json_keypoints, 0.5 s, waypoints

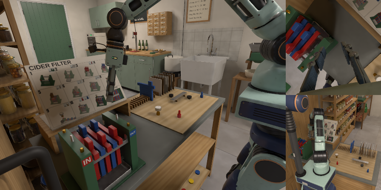R 504 402 258, 10 20 -97, 84 -54 -2, 48. Base. Camera -2 723 486, 65 -66 -38, -72 -69 -4
{"arm": {"points": [492.1, 378.3, 374.9, 475.5, 420.8, 258.8, 532.8, 383.9, 257.2]}, "base": [0.0, 0.0, 0.000]}

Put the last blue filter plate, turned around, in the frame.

{"arm": {"points": [543.3, 251.2, 379.3, 555.3, 294.4, 262.9, 571.9, 228.3, 260.0]}}
